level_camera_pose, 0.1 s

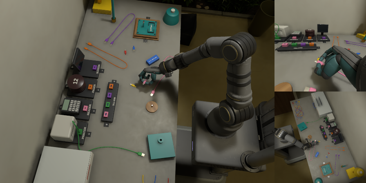R 73 998 537, -37 76 -54, -82 0 57, 1, tips 14 29 90, 15 48 92, 6 38 53. Base. Camera 1047, 4 90 44, 100 -4 0
R518749384463576446418500557001t500500500i500500500m500500500 B500500500

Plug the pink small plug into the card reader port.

R514736382482588457408500538000t502514492i503486491m500500501
